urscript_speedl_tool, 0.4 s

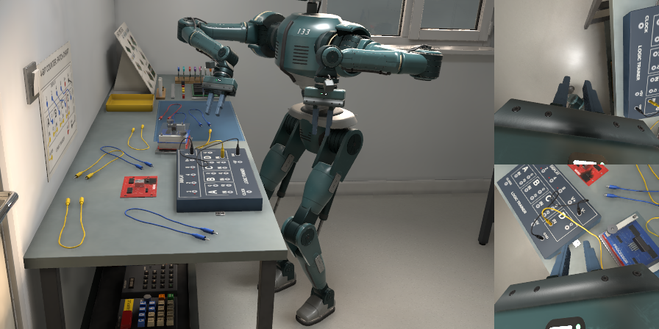R -98 476 1712, -20 79 -58, -95 0 32, 26. L 228 442 1427, -4 99 -16, -96 1 29, 26. Base. Camera 628, 1 36 93, 100 -4 0

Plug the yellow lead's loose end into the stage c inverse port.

speedl(in_tool([-0.141, 0.228, -0.147, -0.47, -0.36, 0.69]), a=5) # right
rq_move(196) # right
speedl(in_tool([0.000, 0.000, 0.000, 0.00, 0.00, 0.00]), a=5) # left
rq_move(196) # left
set_base([0.000, 0.000, 0.000])
